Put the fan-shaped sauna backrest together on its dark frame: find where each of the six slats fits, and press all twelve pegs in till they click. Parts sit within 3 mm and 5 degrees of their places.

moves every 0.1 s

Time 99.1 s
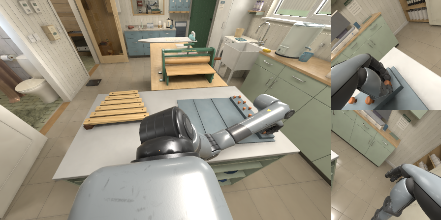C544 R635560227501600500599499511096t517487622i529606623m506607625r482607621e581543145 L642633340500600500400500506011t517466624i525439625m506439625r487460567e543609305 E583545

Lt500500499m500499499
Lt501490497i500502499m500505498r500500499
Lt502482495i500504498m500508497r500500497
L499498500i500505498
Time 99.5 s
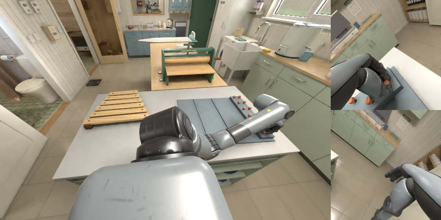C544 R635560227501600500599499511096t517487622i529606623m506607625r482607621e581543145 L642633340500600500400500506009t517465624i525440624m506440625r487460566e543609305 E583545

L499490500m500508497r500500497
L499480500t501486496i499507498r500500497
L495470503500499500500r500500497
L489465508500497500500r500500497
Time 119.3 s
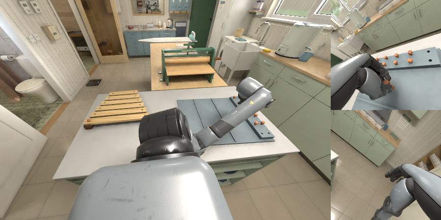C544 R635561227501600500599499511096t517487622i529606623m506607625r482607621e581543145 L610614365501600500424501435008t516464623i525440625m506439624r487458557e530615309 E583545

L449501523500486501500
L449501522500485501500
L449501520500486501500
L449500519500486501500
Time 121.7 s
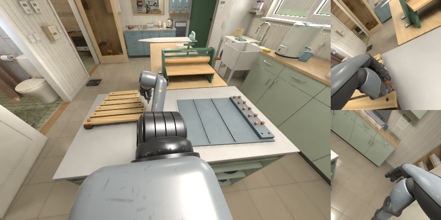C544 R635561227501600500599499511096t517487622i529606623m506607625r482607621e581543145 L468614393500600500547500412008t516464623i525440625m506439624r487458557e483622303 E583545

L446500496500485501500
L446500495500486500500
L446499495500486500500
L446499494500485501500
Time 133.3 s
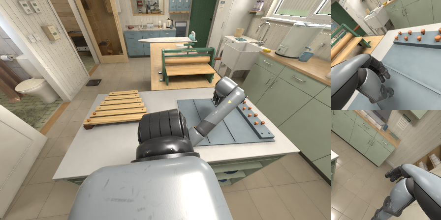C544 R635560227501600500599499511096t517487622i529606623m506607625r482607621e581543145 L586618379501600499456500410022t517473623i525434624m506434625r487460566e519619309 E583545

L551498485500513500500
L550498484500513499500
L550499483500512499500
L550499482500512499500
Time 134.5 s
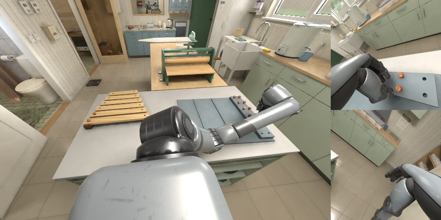C544 R635561227501600500599499511096t517487622i529606623m506607625r482607621e581543145 L640621359500600499427500432022t517473623i525434624m506434625r487460566e546604309 E583545

hold
hold
L500506498501500500500
L501512495
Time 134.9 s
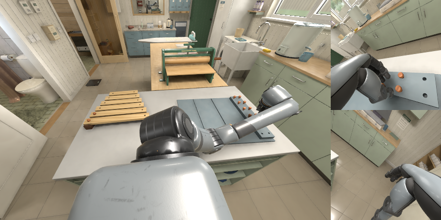C544 R635560227501600500599499511096t517487622i529606623m506607625r482607621e581543145 L641622358501600500427500432022t517473623i525434624m506434625r487460566e546605309 E583545

L501518494501500501500
L501520494
L501518496
L501514499t500497500i500502500m500503500
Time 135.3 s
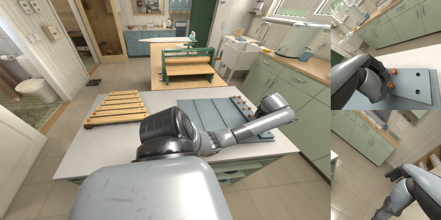C544 R635560227501600500599499511096t517487622i529606623m506607625r482607621e581543145 L641630356500600500427500432022t517473623i525434624m506434625r487460566e544607307 E583545

L500510500t500495500i500504500m500506500
L499507500
L500503500t500496500i500504500m500506500
Lt500496500i500504500m500505499
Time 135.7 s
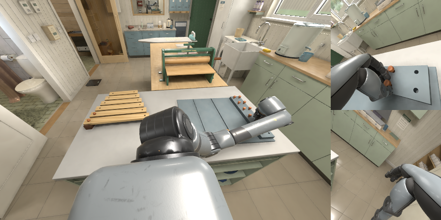C544 R635560227501600500599499511096t517487622i529606623m506607625r482607621e581543145 L641633356500600500427500432013t517468623i525438624m506440625r487460566e543608307 E583545

Lt500501500i500504500
L500500500t500499500i500501500m500501499
Lt501492498i500502499m500504499r500500499
Lt502483495i500505498m500506497r500500497
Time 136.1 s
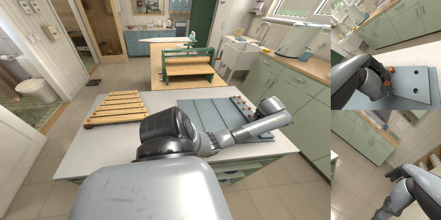C544 R635560227501600500599499511096t517487622i529606623m506607625r482607621e581543145 L641633356500600500427500432011t517469624i525440625m506442625r487460566e543607307 E583545

L499498500t502479493i499508497m500509496
L499490500t502481493i499509497r500500497
L499480501i499510497m500510496r500500497
L495469503500499500500
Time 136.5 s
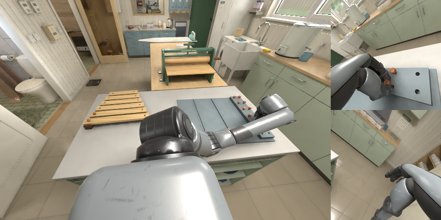C544 R635560227501600500599499511096t517487622i529606623m506607625r482607621e581543145 L641629356500600500427500432008t517465623i525440624m506442625r487460563e544607307 E583545

L488465508500497500500r500500497
L475469516500494500500
L463478524500491500500m500510495r500500497
L455489528499490500500
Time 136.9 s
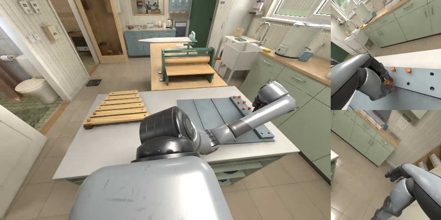C544 R635561227501600500599499511096t517487622i529606623m506607625r482607621e581543145 L631616363501600501433501426008t517466623i525440625m506442625r487460559e542607310 E583545

L453495529499489500500
L453499528500489501500r500499499
L452500527500489501500
L451501526500489501500
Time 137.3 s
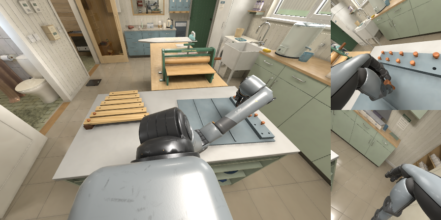C544 R635560227501600500599499511096t517487622i529606623m506607625r482607621e581543145 L610614375501600500446501416008t517466623i525440625m506442625r487459558e533612312 E583545

L451501525500489501500r500499499
L451501524500488501500
L451500523500488500500e477507505
L450500521500488500500
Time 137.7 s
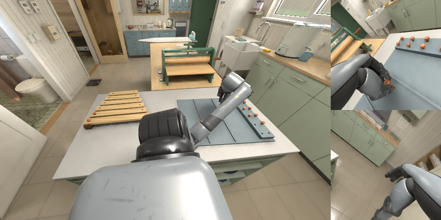C544 R635560227501600500599499511096t517487622i529606623m506607625r482607621e581543145 L588615386501600500462501408008t517466623i525440625m506442625r487458557e523616314 E583545

L449500520500488501500
L449500519500489501500
L449500519500489501500
L449501517500488500500
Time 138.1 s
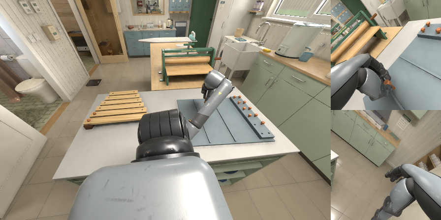C544 R635560227501600500599499511096t517487622i529606623m506607625r482607621e581543145 L566614395500600500479500402008t517466623i525440625m506442625r487458557e514618315 E583545

L448500516500488500500
L448500515500488501500
L448500514500488501500
L447500512500488500500
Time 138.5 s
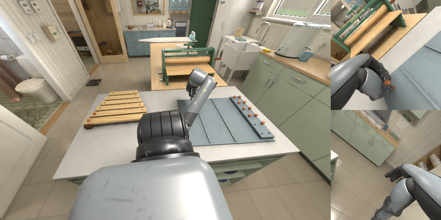C544 R635560227501600500599499511096t517487622i529606623m506607625r482607621e581543145 L543614402501600500497501400008t517466623i525440625m506442625r487458557e507619315 E583545

L446501511500488500500e480501501
L446501510500488501500e480500501
L447500509500488501500e483500501
L447500507500487500500e484500500
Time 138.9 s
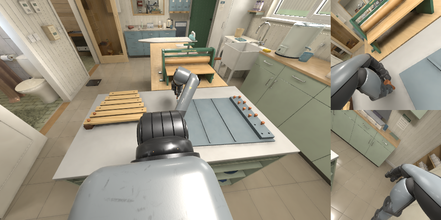C544 R635560227501600500599499511096t517487622i529606623m506607625r482607621e581543145 L519615407500600500515500401008t517466623i525440625m506442625r487458557e499620315 E583545

L446500506500487500500
L446500504500488501500
L446500503500488501500t501483494i499510496r500499500
L445501502500488500500
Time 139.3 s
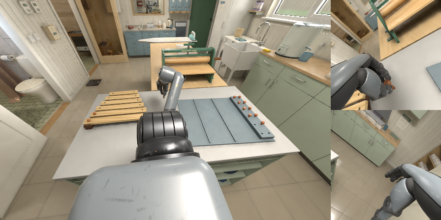C544 R635560227501600500599499511096t517487622i529606623m506607625r482607621e581543145 L495615409500600500534500406008t517466623i525440625m506442625r487458557e492619315 E583545

L445500502500488500500
L446500500500488501500
L446500498500488501500
L446500497500488501500e480496500
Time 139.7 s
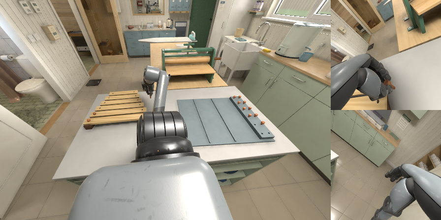C544 R635560227501600500599499511096t517487622i529606623m506607625r482607621e581543145 L470615409501600500551500414008t516466623i525440624m506442625r486457557e485618315 E583545

L446500496500488500500
L445500495500488500500
L446500494500489501500
L447500492500489501500
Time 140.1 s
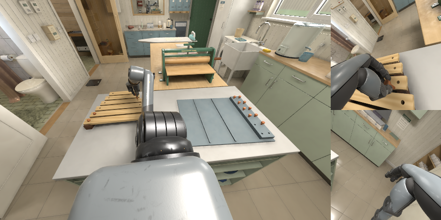C544 R635560227501600500599499511096t517487622i529606623m506607625r482607621e581543145 L446615407501600500565500424008t516466623i525440624m506442625r486457557e477616315 E583545

L447500491500488501500
L446500490500488501500
L446500489500489500500
L447500488500489500500
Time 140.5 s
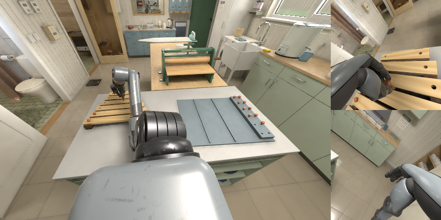C544 R635560227501600500599499511096t517487622i529606623m506607625r482607621e581543145 L422615403501600500577499437008t516466623i525440624m506442625r486457557e469613316 E583545

L447500487500488501500
L447501486500488501500e478489497
L448501485500490501500
L450502485500493501500
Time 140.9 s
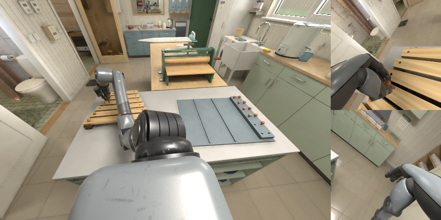C544 R635561227501600500599499511096t517487622i529606623m506607625r482607621e581543145 L399615397500600500587499451008t516466623i525440624m506442625r486457557e460608316 E583545

L455505485500496500500
L467508489501498500500
L481509493501499501500
L492507497
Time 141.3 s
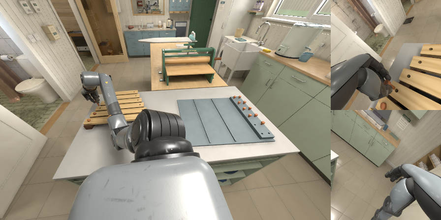C544 R635560227501600500599499511096t517487622i529606623m506607625r482607621e581543145 L384618392501600500589499454008t516466623i525440624m506442625r486457557e455605314 E583545

hold
hold
hold
hold
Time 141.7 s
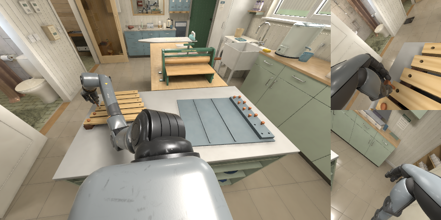C544 R635561227501600500599499511096t517487622i529606623m506607625r482607621e581543145 L383619392500600500589500454008t516466623i525440624m506442625r486457557e454605314 E583545

L502501499
L503503499
L504504499
L503505499499500500500
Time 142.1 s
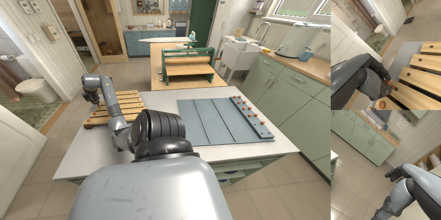C544 R635561227501600500599499511096t517487622i529606623m506607625r482607621e581543145 L384620392500600500589500454008t516466623i525440624m506442625r486457557e455606313 E583545

L501506499
L500506500
L500505500
L500505500
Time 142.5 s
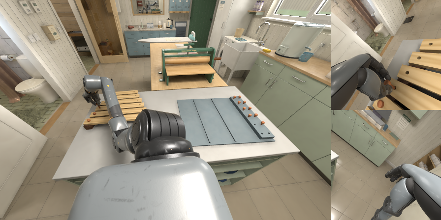C544 R635561227501600500599499511096t517487622i529606623m506607625r482607621e581543145 L385623392500600499589500454008t516466623i525440624m506442625r486457557e456607313 E583545

L500505500
L500505500
L499505500
L499505500
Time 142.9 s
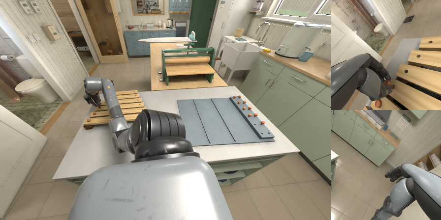C544 R635561227501600500599499511096t517487622i529606623m506607625r482607621e581543145 L384625392500600499589500454008t516466623i525440624m506442625r486457557e456607312 E583545

L500505500
L501505499
hold
hold
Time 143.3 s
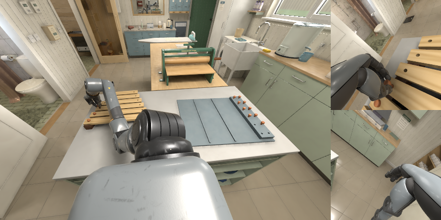C544 R635561227501600500599499511096t517487622i529606623m506607625r482607621e581543145 L384626392500600500589500454008t516466623i525440624m506443624r486457557e456608312 E583545

hold
Lt502489497i500506498m500506498
Lt500498500i500501500m500501500
Lt500501500i500499500m500499500
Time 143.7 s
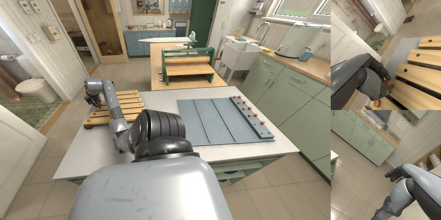C544 R635561227501600500599499511096t517487622i529606623m506607625r482607621e581543145 L384626392500600500589500454010t516467624i525440624m506442625r486457557e457608312 E583545

Lt500501500i500498500m500498500
Lt500501500i500498500m500498500
Lt500502500i500497500m500497500
Lt500503500i500497500m500497500
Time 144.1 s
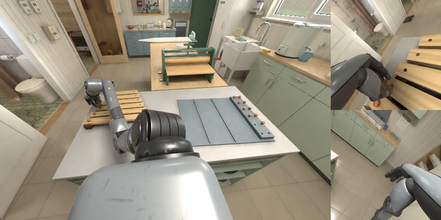C544 R635561227501600500599499511096t517487622i529606623m506607625r482607621e581543145 L385627391500600499589500454015t516469624i525437624m506439625r486457557e457608312 E583545

hold
Li500499500m500496500r500501503
Lr500502506
L499496500r500503507
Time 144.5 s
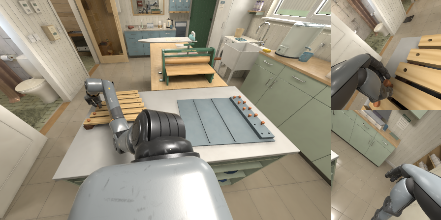C544 R635561227501600500599499511096t517487622i529606623m506607625r482607621e581543145 L385627391500600499589500454019t516471624i525435624m506435625r487459561e457608312 E583545

L499487500t501500500r500501506
L500482501501500500500t501495500i500504500m500505500r500500505
L501486503r500500503
L501493504t500495500i500504500m500506500
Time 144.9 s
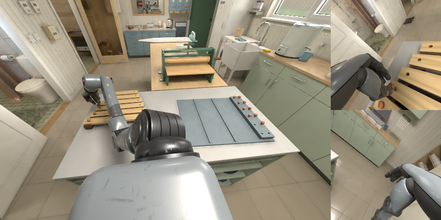C544 R635561227501600500599499511096t517487622i529606623m506607625r482607621e581543145 L385620392500600500589500454012t517467624i525439624m506439625r487460567e456606313 E583545

L501498503t500496500i500504500m500506500
Lt500496500i500504500m500506500
Lt500496500i500504500m500506500
L500501500t500496500i500505500m500506499
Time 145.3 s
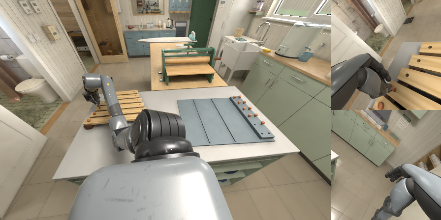C544 R635561227501600500599499511096t517487622i529606623m506607625r482607621e581543145 L385620393500600500589500454002t517463624i524443625m506446625r487460567e455606314 E583545

L500502500t500496500i500505500
L500504500t500495500i500505500
L500508500t500496499i500502499m500502499
L500510500t501490496i500505498m500505498r500500498
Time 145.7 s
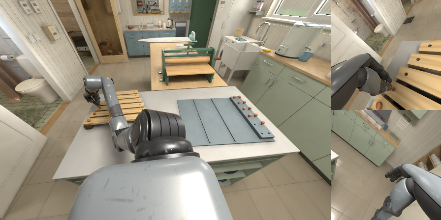C544 R635561227501600500599499511096t517487622i529606623m506607625r482607621e581543145 L385623393500600500589500454000t517459624i524447624m506450624r487460567e456606313 E583545

L500511500t501486494i499507497m500506497r500500497
L500514499t502484494i499508497m500506497
L500515500t502482493i499509497m500507497r500500497
L499517500m500507497r500500497
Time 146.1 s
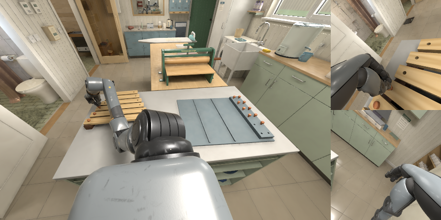C544 R635561227501600501599499511096t517487622i529606623m506607625r482607621e580543146 L385625394499600501589501454000t517457623i524448624m506452623r487460563e456607314 E583545

L499520500i499509496
L498520500r500500497
L498518500
L498517500r500500497
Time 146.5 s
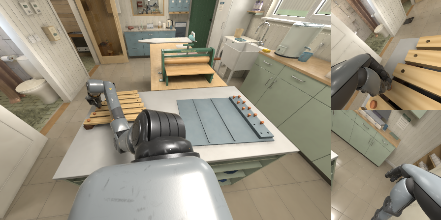C544 R635561227500600501599499511096t517487622i529606623m506607625r482607621e580543146 L384628394499600501589501454000t516458623i524449624m506452623r487460560e456608313 E583545

L498518500r500499497
hold
hold
L500500501r500499499
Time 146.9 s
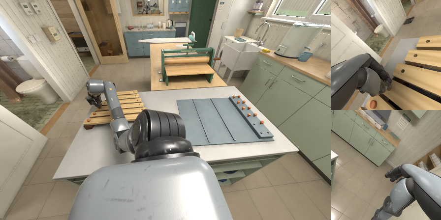C544 R635561227500600501599499511096t517487622i529606623m506607625r482607621e580543146 L384628394499600501589501454000t517457623i524448624m506452623r487459557e456608313 E583545

L505485503499501499500i499508497m500505497r500499499
L521479509500505500500t502490495i500503498m500500498r500500502
L539483511500508500500t501505499i501493500m500490500r500501505
L550490511500510500500t500515501i501489500m500486501r500501507
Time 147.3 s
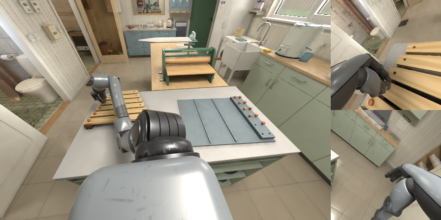C544 R635560227501600500599499511096t517487622i529606623m506607625r482607621e581543145 L397621397500600500585500447000t517458622i524445624m506447623r487459560e460609313 E583545

R502501498 L553494513500511500500t500516502i501488501m500485502r500500507
L553499514500511499500r500501505
L551501513500511499500r500501503
R499500501 L551500511500511500500
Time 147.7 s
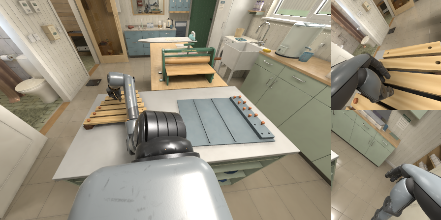C544 R635560227501600500599499511096t517487622i529606623m506607625r482607621e581543145 L421621402500600500575501433022t517472624i525434625m506434625r487460566e468614312 E583545

L552499509500511499500r500500501
L553499508500512499500
L553499508499512500500
L553500507499511500500
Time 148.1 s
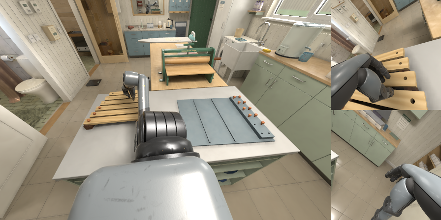C544 R635561227501600500599499511096t517487622i529606623m506607625r482607621e581543145 L444620406499600500562500421022t517473624i525434625m506434625r487460567e476618312 E583545

L553500507500511499500
L553500505500512499500
L553499504500512499500
L553499503500511499500
